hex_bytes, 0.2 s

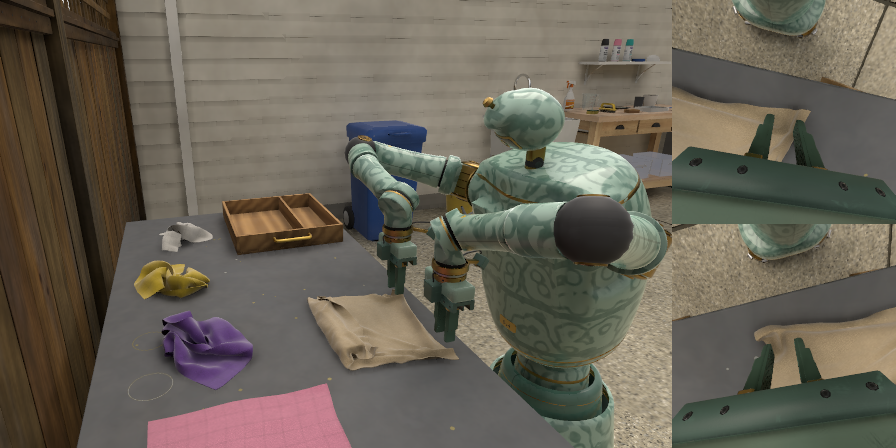R 141 517 1022, 1 100 -1, 32 -1 -95, 28. L 216 517 823, 0 100 0, 32 0 -95, 27. Base. Camera 563, 0 33 94, 100 0 0

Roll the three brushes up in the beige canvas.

82380480B80B7F9800BDC80880180E800800800C12800800800
